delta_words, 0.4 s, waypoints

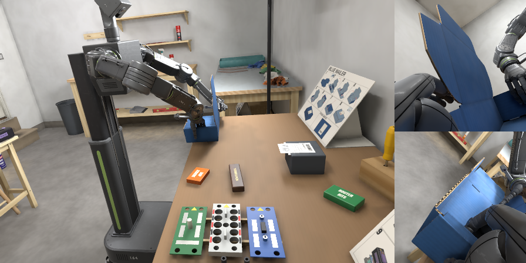R -52 466 1100, 0 100 -2, 7 2 100, 16, tips 15 26 104, 18 54 105, 3 55 105, -11 54 101, -24 52 92. L 72 447 1318, -16 47 -87, -26 82 50, 81, tips 15 10 104, 19 -88 105, 3 -89 105, -11 -90 102, -23 -88 85. Base. Camera 1360, -4 38 93, 100 10 0

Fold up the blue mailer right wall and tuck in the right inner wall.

R left 5 down 1 away 6 tipaway 0 close 1t499499500i499501500m500501500r500501500l500500500 L right 2 down 4 tipnear 1 cw 1 tipright 2t485510494i501496498m500500500r500500500l500500500 B500500500
